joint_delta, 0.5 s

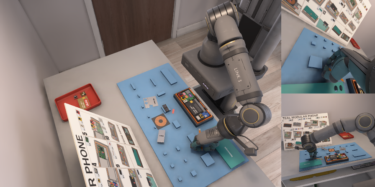R joints -29 43 42 81 -68 76 121, 419 377 827, 6 10 -99, 86 -51 0, 2, tips 15 29 90, 15 50 92, 5 37 62. Torso joints 410. Base. Camera 684 509 1490, -23 -54 -81, -89 45 -4

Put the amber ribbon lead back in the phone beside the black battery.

R499503498500498497502498t500504501i500495500m500499499 B500500500
